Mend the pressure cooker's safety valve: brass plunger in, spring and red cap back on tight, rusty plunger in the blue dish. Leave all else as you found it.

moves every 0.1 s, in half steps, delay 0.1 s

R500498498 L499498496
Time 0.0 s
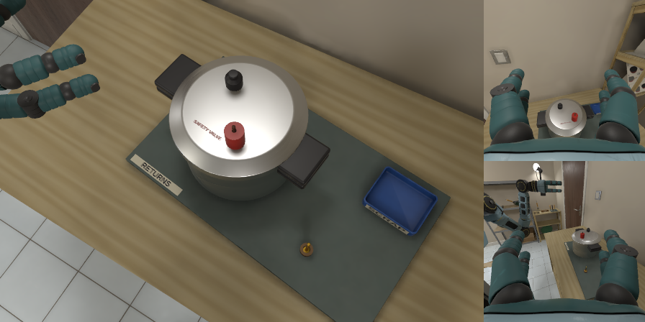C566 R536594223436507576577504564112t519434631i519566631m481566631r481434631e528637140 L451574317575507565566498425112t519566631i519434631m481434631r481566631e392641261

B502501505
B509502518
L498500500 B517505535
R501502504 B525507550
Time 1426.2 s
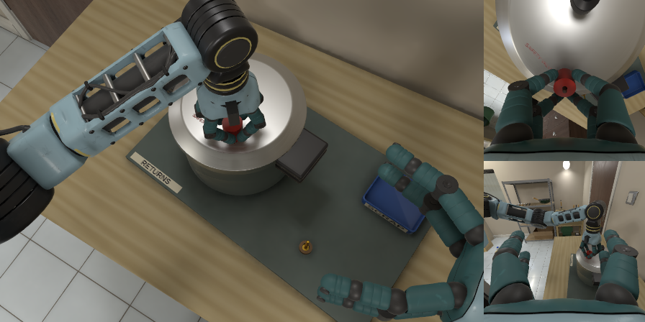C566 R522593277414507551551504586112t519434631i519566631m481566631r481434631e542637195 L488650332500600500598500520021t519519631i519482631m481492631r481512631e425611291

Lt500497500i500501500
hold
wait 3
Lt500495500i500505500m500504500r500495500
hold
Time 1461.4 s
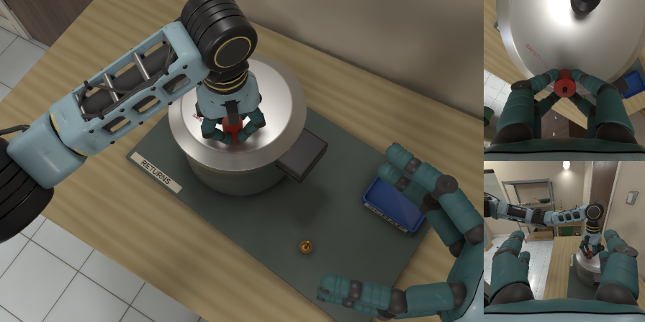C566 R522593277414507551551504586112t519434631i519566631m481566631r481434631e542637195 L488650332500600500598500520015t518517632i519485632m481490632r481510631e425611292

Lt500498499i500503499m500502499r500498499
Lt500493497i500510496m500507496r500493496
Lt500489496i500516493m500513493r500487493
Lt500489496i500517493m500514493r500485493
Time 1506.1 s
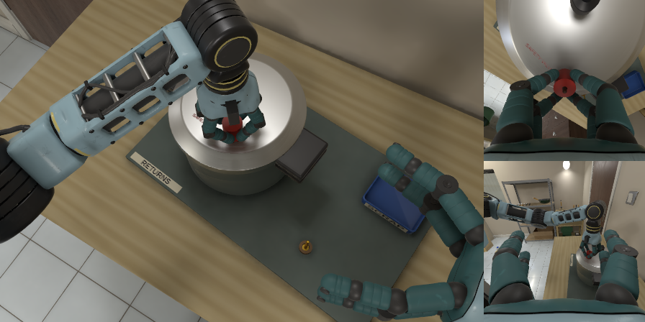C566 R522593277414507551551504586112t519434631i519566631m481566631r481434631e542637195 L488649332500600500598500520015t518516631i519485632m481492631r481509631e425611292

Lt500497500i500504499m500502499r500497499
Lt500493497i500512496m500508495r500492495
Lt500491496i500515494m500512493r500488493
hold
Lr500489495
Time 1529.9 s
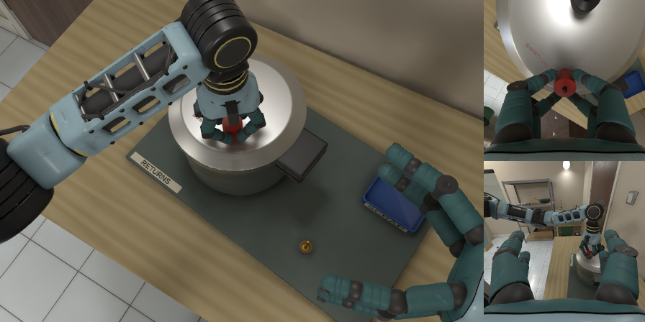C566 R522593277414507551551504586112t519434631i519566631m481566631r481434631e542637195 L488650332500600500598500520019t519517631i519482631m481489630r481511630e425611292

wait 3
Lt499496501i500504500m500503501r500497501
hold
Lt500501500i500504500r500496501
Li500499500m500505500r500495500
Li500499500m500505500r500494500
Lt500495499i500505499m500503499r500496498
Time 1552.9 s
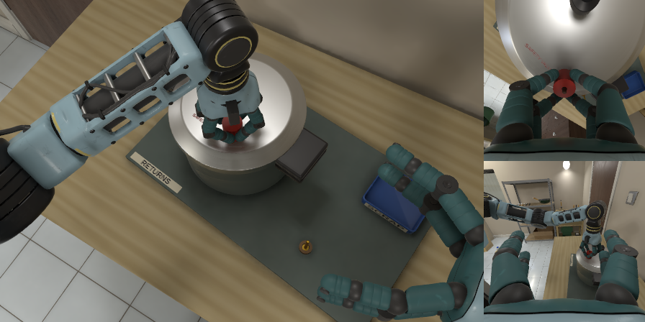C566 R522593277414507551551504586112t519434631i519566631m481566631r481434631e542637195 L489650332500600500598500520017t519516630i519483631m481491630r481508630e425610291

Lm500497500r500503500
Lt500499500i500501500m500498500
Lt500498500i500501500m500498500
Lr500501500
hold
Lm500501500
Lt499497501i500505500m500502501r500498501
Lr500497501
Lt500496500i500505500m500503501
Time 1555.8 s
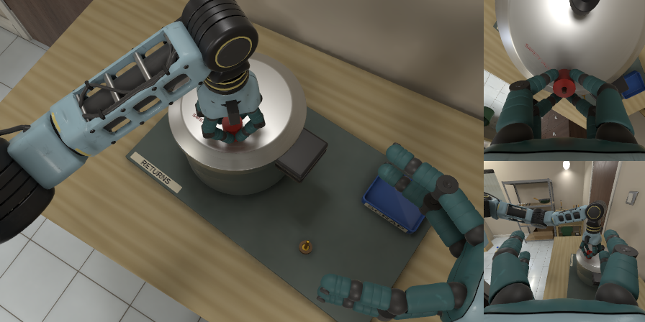C566 R522593277414507551551504586112t519434631i519566631m481566631r481434631e542637195 L489650332500600500598500520017t519516631i519483631m481490630r481509630e425610291

Lt500501500r500503500
Lt500499500i500500499
Li500501500r500502500
Li500501500
hold
Lm500499500
Lt500496500i500505500m500502501r500497501
hold
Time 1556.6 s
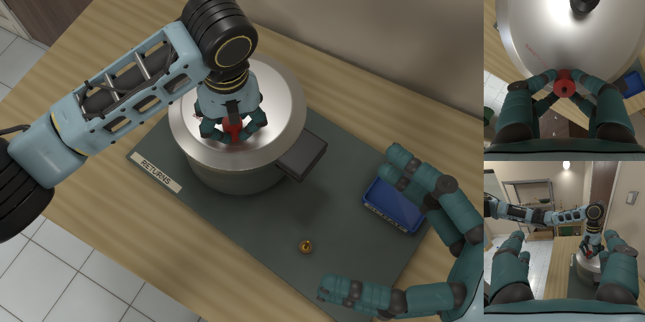C566 R522593277414507551551504586112t519434631i519566631m481566631r481434631e542637195 L488650332500600500598500520016t519516631i519483631m481487630r481513630e425610291

Lt500495500i500505500r500497501
Lt500501500i500501500m500504501r500495500
Lm500505500r500494500
Lm500499500r500494500
Lt500494498i500509497m500505497r500495497
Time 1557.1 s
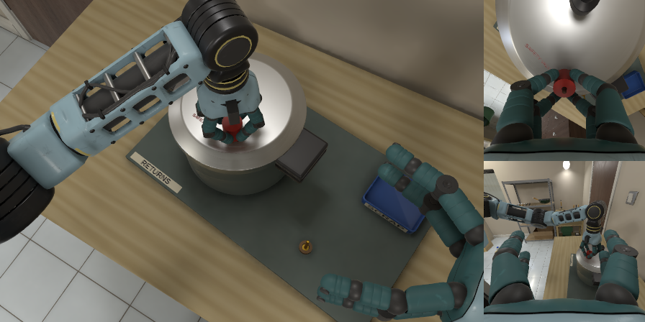C566 R522593277414507551551504586112t519434631i519566631m481566631r481434631e542637195 L488650332500600500598500520014t519515631i519485632m481489631r481508632e425610291

Lt499490497i500514495m500510495r500491495
Lt499490497i500515494m500512495r500490494
Lm500509496
Lt500492497
Li500514494
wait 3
Lt500494498i500511496m500505498r500493497
Lt500498499i500504499m500502499r500498499
Lt500501500i500499500m500499500r500501500
Lt500503500i500497500m500497500r500503500
Lt500505500i500495500m500495500r500505500
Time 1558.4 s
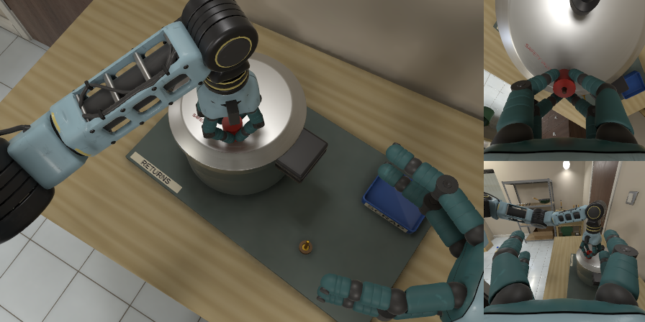C566 R522593277414507551551504586112t519434631i519566631m481566631r481434631e542637195 L488650332500600500598500520013t519514631i519485632m481491630r481508631e425610291

Lt499505500i500495499m500491500r500511500
Lm500490501r500512500
Lt499500500i500500499
Lt500499500i500501500m500497501r500503500
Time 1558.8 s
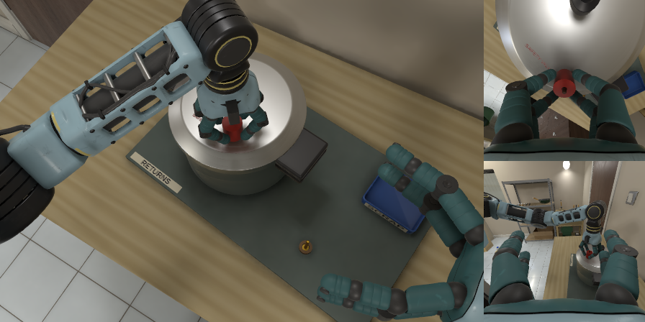C566 R522593277414507551551504586112t519434631i519566631m481566631r481434631e542637195 L488650332500600500598500520022t518519631i519481631m481482630r481519631e425610291

Lr500499500
Lm500501500
Lm500501500
Lt500495500i500505500m500505500r500496500
hold
Lt500495500i500505500m500505500r500496500
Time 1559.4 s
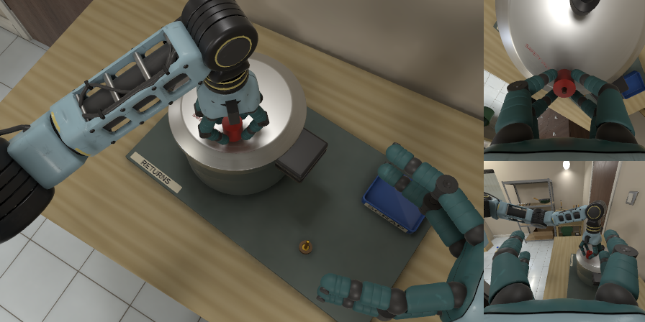C566 R522593277414507551551504586112t519434631i519566631m481566631r481434631e542637195 L488650332500600500598500520014t519515631i519484631m481485631r481516631e425610291

Lt500501500i500502500m500505500r500496500
Li500499500m500505500r500496501
Lm500505500r500496501
Lm500500499r500496500
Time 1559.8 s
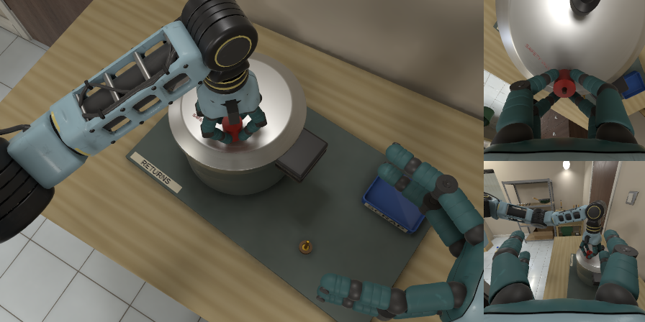C566 R522593277414507551551504586112t519434631i519566631m481566631r481434631e542637195 L488650332500600500598500520015t519516631i519484631m481489631r481512631e425610292

Lm500499500r500494500
Lr500494500
Lr500494500
Lt500496499i500506498m500506498r500495497
Lt500493498i500511496m500511496r500491495
Li500511496r500491495
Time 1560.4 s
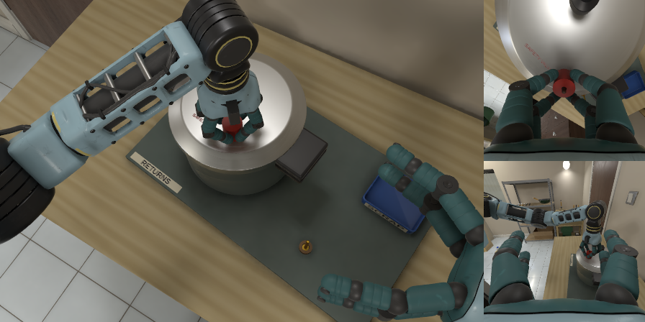C566 R522593277414507551551504586112t519434631i519566631m481566631r481434631e542637195 L489650332500600500598500520013t519514631i519485631m481491630r481506631e425610291

Lt500493497i500512495m500508496r500491495
Li500512495r500490495
Lt500492497i500513495m500509496
Lm500510496
Lt500493498
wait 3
Lt500497499i500506498m500505498r500495498
Lt500501500i500501500m500500499r500499500
Lt500502500i500498500m500498500r500502500
Lt500504500i500496500m500496500r500504500
Lt500504500i500496500m500496500r500504500
hold
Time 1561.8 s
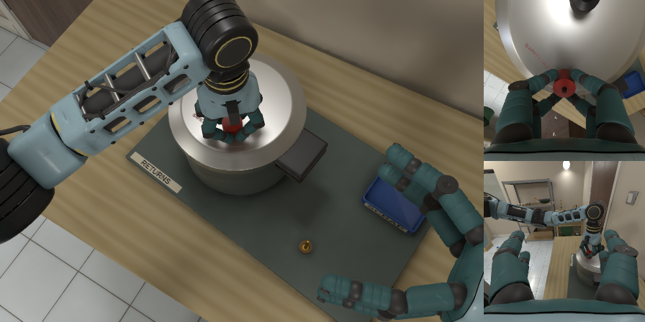C566 R522593277414507551551504586112t519434631i519566631m481566631r481434631e542637195 L489650332500600500598500520018t519517631i519482631m481490630r481509631e425610291

Lt500499500i500499500m500497500r500503500
Li500502500
Lm500499500
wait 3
Lt499496500i500505500m500502501r500496500
hold
Lt500496500i500505500m500503501r500496500
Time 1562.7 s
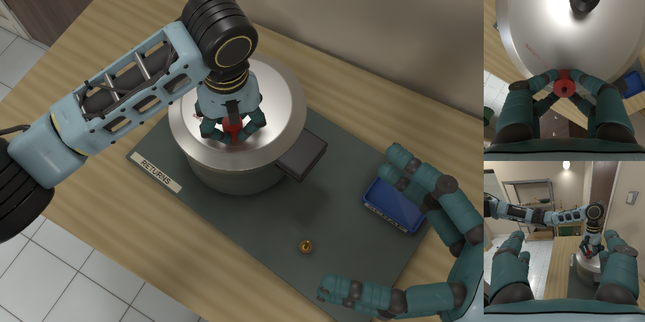C566 R522593277414507551551504586112t519434631i519566631m481566631r481434631e542637195 L489650332500600500598500520013t519514631i519485632m481488631r481510631e425610291

Lt500501500i500499500m500504500r500495500
Lm500499500r500495500
Lt500495498i500508497m500505498r500494497
Lt500490497i500515495m500510496r500490495
Lt500490497i500516494m500512495r500490494
hold
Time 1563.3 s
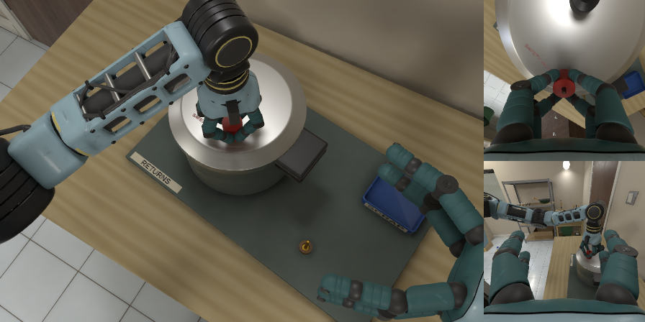C566 R522593277414507551551504586112t519434631i519566631m481566631r481434631e542637195 L489650332500600500598500520010t519512631i519487631m481493630r481506630e425610291

Lm500508496
hold
Lt499492497i500515494r500490496
Lt499491496m500508496r500490495
Li500516493
Lm500509496r500489495
hold
Lt500493497i500513495m500507497r500492496
Lt500498499i500504499m500502499r500497499
Lt500501500i500499500m500499500r500501500
Lt500503500i500497500m500497500r500503500
Lt500504500i500495500m500495500r500505500
hold
Lt500503500m500496500
Lt500499500i500500499r500502500
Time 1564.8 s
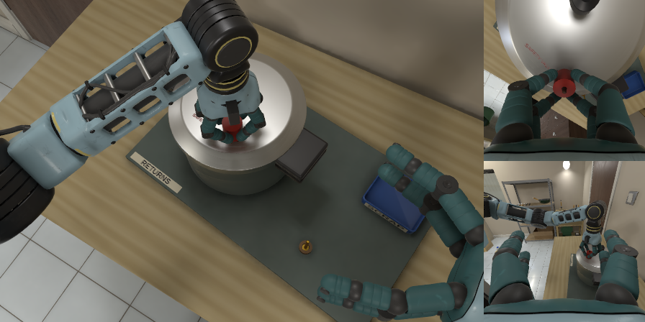C566 R522593277414507551551504586112t519434631i519566631m481566631r481434631e542637195 L488650332500600500598500520019t519517631i519481631m481488630r481510630e425610291

Lt500499500i500501500m500499500r500502500
Li500501500
hold
Lr500499500
Lt500496501i500505500m500502502r500497501
Lm500502502
Lt499495500i500506500m500503501r500496500
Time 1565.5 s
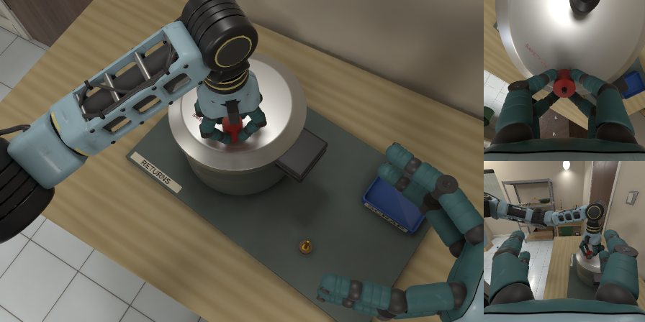C566 R522593277414507551551504586112t519434631i519566631m481566631r481434631e542637195 L489650332500600500598500520014t519514632i519484631m481488631r481511631e425610291

Lt499500500i500501500m500505500r500494500
Lm500506499
Lt500496498i500505498m500504498r500497498
Lt500491497i500511496m500507496r500493496
Lt500489496i500516494m500511495r500489494
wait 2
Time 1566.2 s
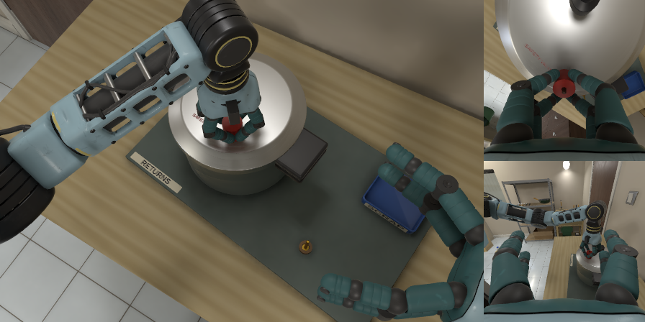C566 R522593277414507551551504586112t519434631i519566631m481566631r481434631e542637195 L489650332500600500598500520010t519512631i519487631m481493630r481507630e425610291

Li500515494
Lt500493497i500511496m500507497r500493497
Lt500497499i500504499m500502499r500497499
Lt500501500i500499500m500499500r500501500
Lt500503500i500497500m500497500r500503500
Lt500505500i500495500m500495500r500505500
Lt499506500i500495499m500490500r500511500
Li500496499m500489500r500512500
Lt500501500i500500499m500493501r500508501
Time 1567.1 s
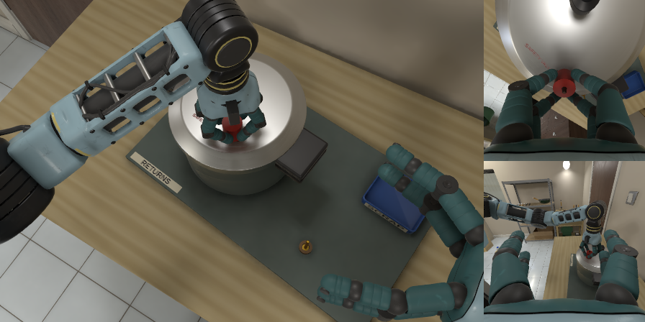C566 R522593277414507551551504586112t519434631i519566631m481566631r481434631e542637195 L488650332500600500598500520021t519519631i519481631m481486630r481514631e425610291

Lt500499500i500501500m500498501r500502501
Lr500499500
Lt500499500m500501500
Li500501500
Lt500495500i500505500m500506500r500495500
Lt500495500
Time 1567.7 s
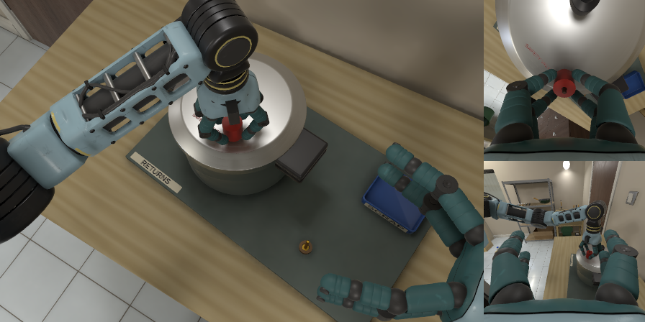C566 R522593277414507551551504586112t519434631i519566631m481566631r481434631e542637195 L488650332500600500598500520018t519517631i519483631m481483631r481517631e425610291

Lt500495500i500505500m500505500
Lt500499500i500501500m500506500r500495500
Li500499500m500506500r500495500
Lm500506500r500495500
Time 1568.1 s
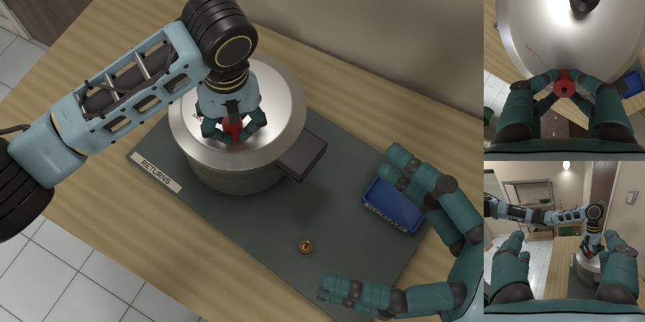C566 R522593277414507551551504586112t519434631i519566631m481566631r481434631e542637195 L488650332500600500598500520014t519515632i519485631m481489632r481512631e425610291

Lm500500499r500495500
Lm500499499r500495500
Lt500498499i500501499m500502499
Lt500494498i500508498m500510497r500493497
Lt500490496i500515494m500517493r500488493
Lt500488495i500519492m500519491r500484491
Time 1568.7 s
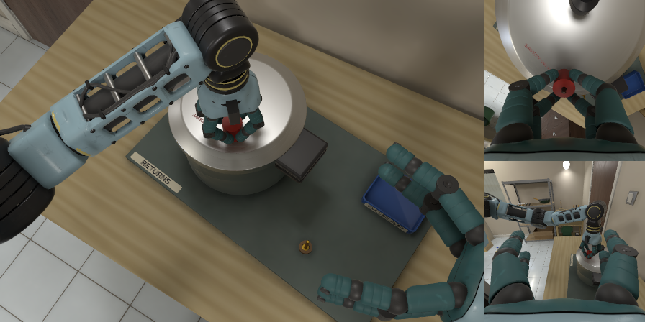C566 R522593277414507551551504586112t519434631i519566631m481566631r481434631e542637195 L489650332500600500598500520012t519513631i519485631m481492631r481507631e425610291

Lt500492497i500512495m500511495r500490495
Li500512495m500506497r500494497
Lt499492497m500505498
hold
Lt499491497i500513495m500506497
Lt499492497i500512495m500506497r500495497
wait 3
Lt500496499i500506498m500503499r500497499
Lt501500500i500499500m500499500r500500501
Lt500502500i500498500m500498500r500502500
Lt500504500i500496500m500496500r500504500
Lt499505500i500495500m500488500r500511500
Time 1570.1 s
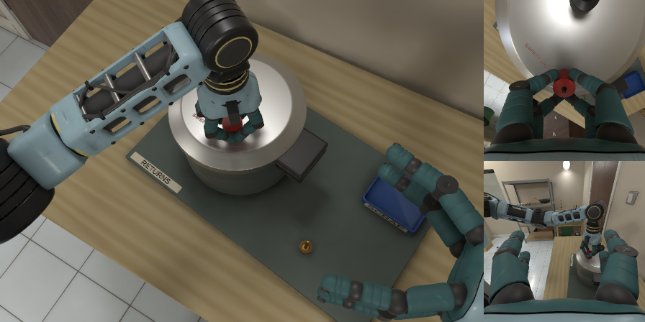C566 R522593277414507551551504586112t519434631i519566631m481566631r481434631e542637195 L489650332500600500598500520014t520514631i519484631m481495630r481505630e425610291

Lt499506500i500495500m500486501r500514501
Lt499501500i500497500m500486501r500514501
Li500502500m500492501r500506501
Lm500499500r500501500
